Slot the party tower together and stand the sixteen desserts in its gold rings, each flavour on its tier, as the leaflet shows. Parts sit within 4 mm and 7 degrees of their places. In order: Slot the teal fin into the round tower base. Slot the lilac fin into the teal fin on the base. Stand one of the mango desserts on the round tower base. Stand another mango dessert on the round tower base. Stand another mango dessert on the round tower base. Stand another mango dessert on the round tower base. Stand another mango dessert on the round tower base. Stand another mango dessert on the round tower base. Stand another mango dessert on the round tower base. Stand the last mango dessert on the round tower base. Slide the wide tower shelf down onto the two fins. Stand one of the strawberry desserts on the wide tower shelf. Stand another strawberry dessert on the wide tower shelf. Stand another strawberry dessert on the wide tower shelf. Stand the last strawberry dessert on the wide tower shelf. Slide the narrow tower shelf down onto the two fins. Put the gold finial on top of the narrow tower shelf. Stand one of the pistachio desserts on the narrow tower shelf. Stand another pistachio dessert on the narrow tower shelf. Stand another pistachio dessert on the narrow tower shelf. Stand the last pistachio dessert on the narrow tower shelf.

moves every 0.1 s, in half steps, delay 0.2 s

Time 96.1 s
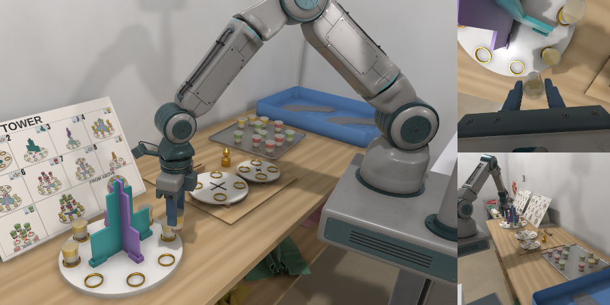C526 R478634434501600500524499597037e536514463

R491534487
R498512496
hold
hold
hold
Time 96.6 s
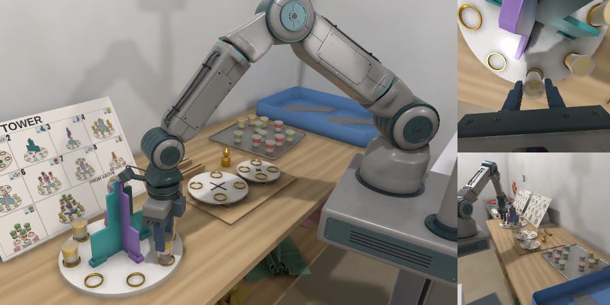C526 R474642426500600500524500597037e530523456

R502510504
R506520504
R506528504
R504526502
R502516502
hold
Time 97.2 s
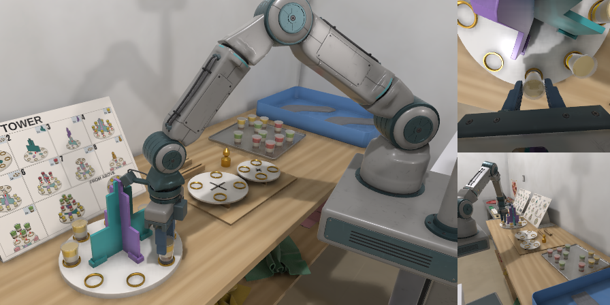C526 R474646427500600500524500597037e529525456

hold
R500502500500500500511
hold
hold
hold
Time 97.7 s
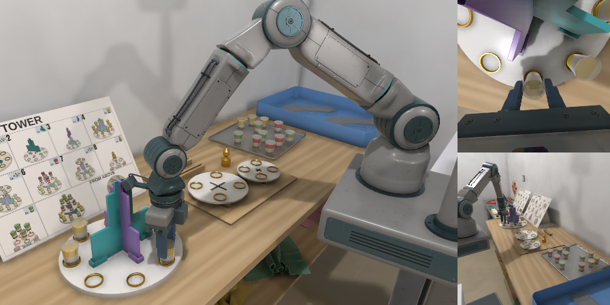C526 R475648427500600500524500597048e528526456

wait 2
R500468502
R503438508
R509422537502504502500
R517434571502508504500
R521460601502510506500
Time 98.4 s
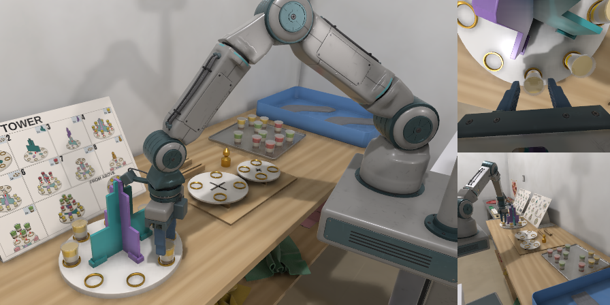C526 R475642427500600500524500597048e530522457

R526484614502510506506
R528500620504510506500
R526502618504510506500
R526500618504510506500e524480550
R528502618504510506500e524484552
